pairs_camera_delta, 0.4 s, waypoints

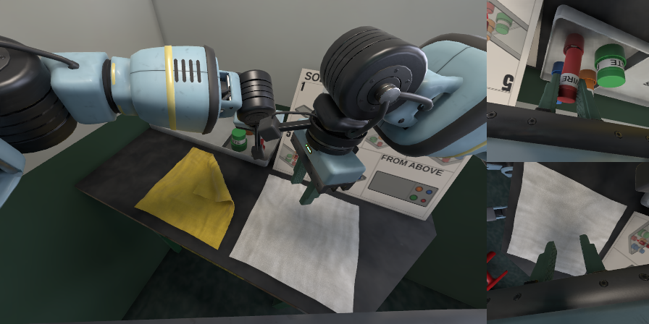R 110 50 335, -6 67 74, -18 -74 65, 36. L 53 -88 519, 16 12 98, -96 -21 18, 24. Base. Camera 431, 0 -66 -75

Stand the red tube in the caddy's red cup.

R: position x=+0 y=+0 z=+0 | L: position x=+2 y=-3 z=+5 rotation rx=+0.1 ry=+0.1 rz=+0.0 grip=-10 | base forward=+0 left=+0 turn_left=+0.0
